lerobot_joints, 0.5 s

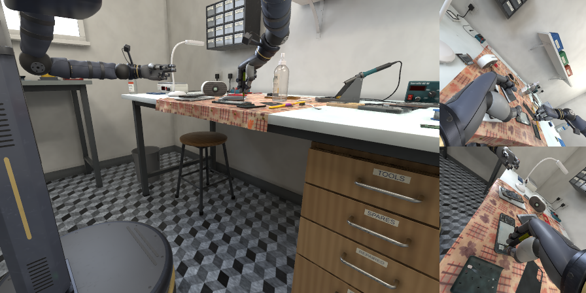R joints 63 39 -82 70 118 -50 -70, 573 -138 817, 1 15 -99, 16 98 15, 4, tips 14 37 124, 23 55 125, 6 56 125, -10 43 56, -22 42 51. L joints -17 27 7 103 121 -36 -4, 470 230 905, 29 -96 0, -96 -29 0, 35, tips 15 -22 124, 24 -72 125, 6 -72 125, -10 -40 66, -22 -39 59. Torso joints 703. Base. Camera -68 -724 856, 63 72 -29, 75 -66 0
{"right_j1.pos": 62.8, "right_j2.pos": 38.6, "right_j3.pos": -82.2, "right_j4.pos": 70.3, "right_j5.pos": 118.1, "right_j6.pos": -50.4, "right_j7.pos": -70.3, "right_grip.pos": 4, "right_thumb_x.pos": 14.4, "right_thumb_y.pos": 36.6, "right_thumb_z.pos": 123.8, "right_index_x.pos": 23.3, "right_index_y.pos": 54.7, "right_index_z.pos": 125.1, "right_middle_x.pos": 6.4, "right_middle_y.pos": 55.6, "right_middle_z.pos": 124.6, "right_ring_x.pos": -10.2, "right_ring_y.pos": 42.7, "right_ring_z.pos": 55.9, "right_little_x.pos": -21.9, "right_little_y.pos": 42.0, "right_little_z.pos": 51.0, "left_j1.pos": -16.6, "left_j2.pos": 27.3, "left_j3.pos": 6.5, "left_j4.pos": 103.1, "left_j5.pos": 120.9, "left_j6.pos": -35.9, "left_j7.pos": -3.6, "left_grip.pos": 36, "left_thumb_x.pos": 15.4, "left_thumb_y.pos": -22.1, "left_thumb_z.pos": 124.1, "left_index_x.pos": 23.6, "left_index_y.pos": -72.0, "left_index_z.pos": 125.2, "left_middle_x.pos": 6.0, "left_middle_y.pos": -71.9, "left_middle_z.pos": 125.3, "left_ring_x.pos": -9.7, "left_ring_y.pos": -39.9, "left_ring_z.pos": 65.7, "left_little_x.pos": -21.6, "left_little_y.pos": -38.5, "left_little_z.pos": 59.3, "t1.pos": 703.3, "forward.pos": 0.0, "left.pos": 0.0, "turn_left.pos": 0.0}

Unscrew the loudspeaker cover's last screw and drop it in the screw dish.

{"right_j1.pos": 62.1, "right_j2.pos": 38.0, "right_j3.pos": -82.3, "right_j4.pos": 69.0, "right_j5.pos": 118.1, "right_j6.pos": -50.5, "right_j7.pos": -71.2, "right_grip.pos": 11, "right_thumb_x.pos": 14.5, "right_thumb_y.pos": 32.1, "right_thumb_z.pos": 123.3, "right_index_x.pos": 23.7, "right_index_y.pos": 59.5, "right_index_z.pos": 124.9, "right_middle_x.pos": 6.5, "right_middle_y.pos": 60.3, "right_middle_z.pos": 124.7, "right_ring_x.pos": -10.2, "right_ring_y.pos": 42.7, "right_ring_z.pos": 55.8, "right_little_x.pos": -21.4, "right_little_y.pos": 41.5, "right_little_z.pos": 51.3, "left_j1.pos": -16.3, "left_j2.pos": 27.4, "left_j3.pos": 6.3, "left_j4.pos": 102.9, "left_j5.pos": 120.8, "left_j6.pos": -35.8, "left_j7.pos": -3.4, "left_grip.pos": 36, "left_thumb_x.pos": 15.6, "left_thumb_y.pos": -22.1, "left_thumb_z.pos": 124.4, "left_index_x.pos": 23.6, "left_index_y.pos": -71.5, "left_index_z.pos": 125.2, "left_middle_x.pos": 6.0, "left_middle_y.pos": -72.0, "left_middle_z.pos": 125.3, "left_ring_x.pos": -9.8, "left_ring_y.pos": -39.9, "left_ring_z.pos": 65.7, "left_little_x.pos": -21.4, "left_little_y.pos": -39.0, "left_little_z.pos": 58.7, "t1.pos": 702.8, "forward.pos": 0.1, "left.pos": 0.0, "turn_left.pos": 0.0}
